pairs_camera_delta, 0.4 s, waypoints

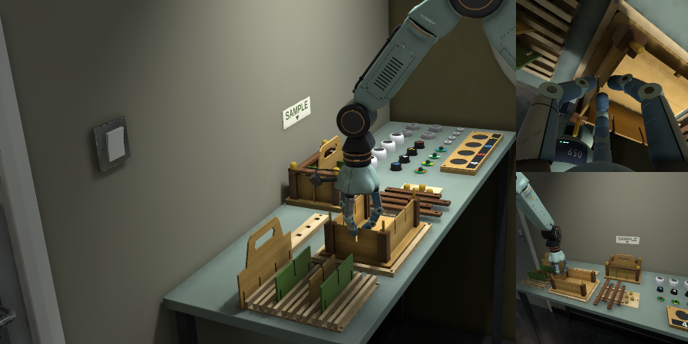R 219 121 1588, 5 94 34, 50 -32 81, 17, tips 0 -17 147, 14 8 147, -14 8 147. Base. Camera 772, -8 -93 -35

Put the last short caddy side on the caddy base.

position x=-15 y=-32 z=-34 rotation rx=-0.3 ry=-3.7 rz=-1.3 grip=-1 thumb thumb_x=+0 thumb_y=+0 thumb_z=+0 index index_x=+0 index_y=+0 index_z=+0 middle middle_x=+0 middle_y=+0 middle_z=+0
